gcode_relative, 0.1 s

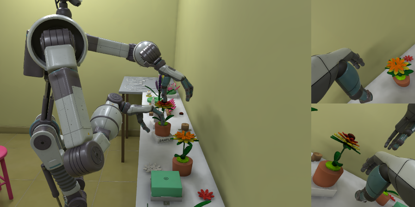R 471 -149 135, 51 -19 -84, 78 -31 55, 67, tips 22 14 153, 34 101 155, 9 102 155. L 546 -243 317, 11 -9 -99, -86 50 -14, 92, tips 21 -2 153, 34 -114 155, 9 -114 154. Camera 31 -1377 692, 32 89 -31, 95 -32 4

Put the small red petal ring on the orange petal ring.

T1 G91 G1 X8.5 Y-10.0 Z5.1 A0.0 B0.5 C1.6 S66.5
T1 M100 (thumb) 0.0 4.6 0.0
T1 M100 (index) 0.1 -2.9 1.0
T1 M100 (middle) 0.0 -2.6 0.0
T2 G91 G1 X1.1 Y21.6 Z7.1 A-0.9 B-1.0 C-1.3 S92.4
